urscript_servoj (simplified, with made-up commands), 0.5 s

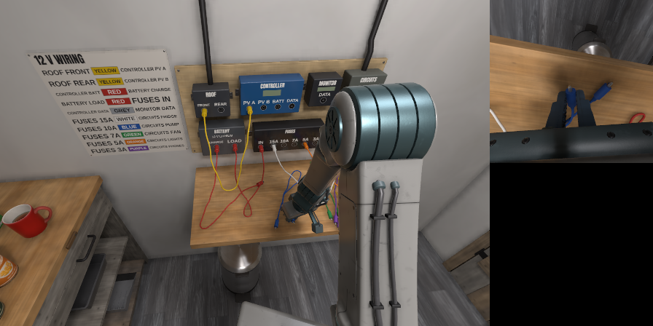R joints -22 29 -10 129 49 13 110, 475 120 898, 20 14 -97, -60 80 0, 13. Torso joints 560. Base. Head 15 43. Camera 4 170 1577, 71 18 -68, 25 -97 0
servoj([-0.3889, 0.5076, -0.1775, 2.2570, 0.8613, 0.2340, 1.9146])
rq_move(224)
set_torso([0.560])
set_base([0.000, 0.000, 0.0000])
set_head([0.2536, 0.7506])

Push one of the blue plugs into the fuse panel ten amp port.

servoj([-0.3149, 0.6096, -0.1887, 2.0084, 0.3941, 0.5460, 1.4068])
rq_move(227)
set_base([0.000, 0.000, 0.0001])
